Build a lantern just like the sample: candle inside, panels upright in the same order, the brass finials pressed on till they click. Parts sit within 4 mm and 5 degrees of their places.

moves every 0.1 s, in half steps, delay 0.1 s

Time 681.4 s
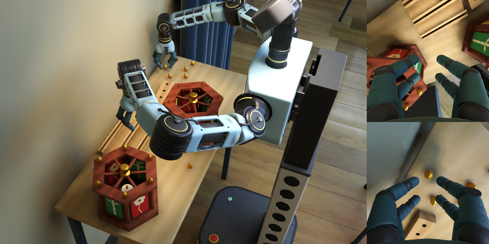C546 R487807637500600500598500520027t519478631i519522631m481522631r481478631e560729629 L468757498500600500578500563028t518522631i519478631m481478631r481522631e501697428

R504528498
R504540498
R504540498t500505500i500495500m500495500r500505500
R501530498
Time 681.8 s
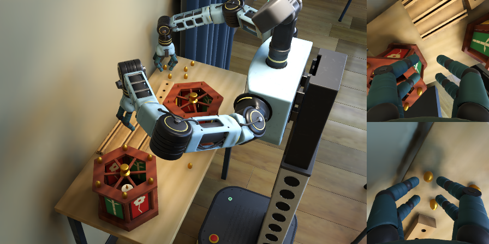C546 R487811637500600500598500520027t519478631i519522631m481521631r481478631e560731628 L468757498500600500578500563028t518522631i519478631m481478631r481522631e501697428

R504520498i500495500m500495500r500505500
Rt500505500i500495500m500495500r500505500
R503504500t500502500i500497500m500498500r500503500
Rt500503499i500494498m500495498r500505498
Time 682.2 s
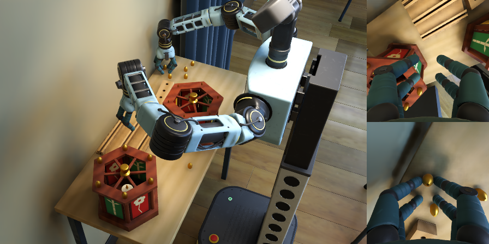C546 R487814637500600500598500520016t519484631i519516631m481516631r481484631e559733627 L468757498500600500578500563028t518522631i519478631m481478631r481522631e501697428

Rt500506497i500489495m500490496r500510496
Rt500508497i500486494m500487495r500513495
Rt500508497
R503494500t500509497i500486495m500493497
